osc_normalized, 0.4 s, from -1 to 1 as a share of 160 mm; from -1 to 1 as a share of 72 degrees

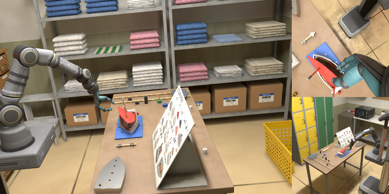R 475 251 141, 89 7 -45, -44 -7 -89, 25, tips 13 20 104, 18 58 105, 3 58 105. Base. Camera 675 -1183 728, -1 93 -36, 100 -3 -9

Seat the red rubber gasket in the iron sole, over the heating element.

[0.083, 0.024, -0.124, -0.021, 0.070, -0.009, 0.36, 0.000, 0.000, 0.000, 0.000, 0.000, 0.000, 0.000, 0.000, 0.000, 0.000, 0.000, 0.000]
